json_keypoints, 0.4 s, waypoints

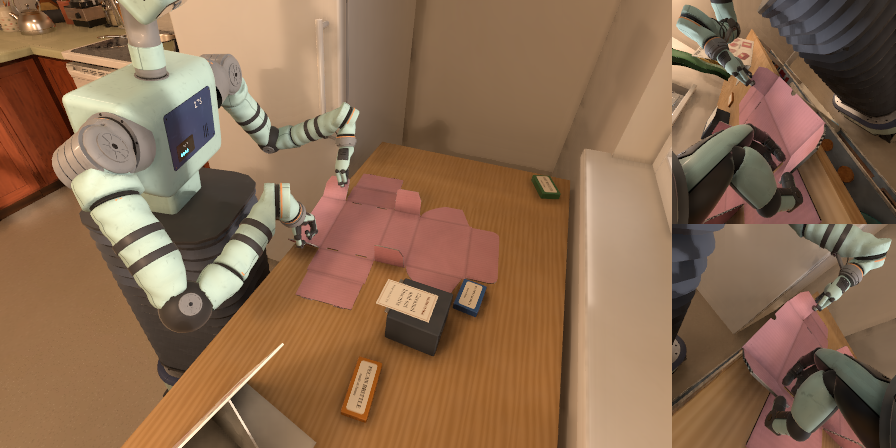R 358 -11 826, 13 -13 -98, 24 96 -10, 9, tips 14 24 88, 15 56 92, 5 36 62. L 390 294 824, 14 11 -98, -4 99 10, 9, tips 13 -24 87, 15 -56 92, 5 -36 62. Base. Camera 621 -710 1497, -20 75 -63, 97 24 -2
{"right": {"points": [342.1, 5.3, 943.4, 354.4, -24.6, 826.9, 361.6, 3.5, 824.1], "thumb": [13.8, 24.2, 87.7], "index": [14.5, 55.5, 91.8], "middle": [5.2, 36.4, 62.2]}, "left": {"points": [372.4, 280.7, 942.5, 388.9, 308.5, 826.0, 390.2, 279.2, 822.9], "thumb": [13.3, -24.0, 87.3], "index": [14.6, -55.7, 91.9], "middle": [4.6, -36.4, 62.4]}, "base": [0.0, 0.0, 0.000]}

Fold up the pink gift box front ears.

{"right": {"points": [343.6, 15.4, 941.9, 355.9, -13.9, 825.7, 360.9, 5.3, 823.1], "thumb": [15.8, 30.7, 87.7], "index": [14.5, 55.3, 91.8], "middle": [5.1, 36.4, 62.3]}, "left": {"points": [372.4, 269.9, 941.2, 389.2, 296.6, 825.0, 390.1, 276.8, 822.3], "thumb": [15.3, -30.7, 87.4], "index": [14.1, -55.6, 91.8], "middle": [5.4, -36.5, 62.9]}, "base": [-0.1, 0.1, 0.000]}
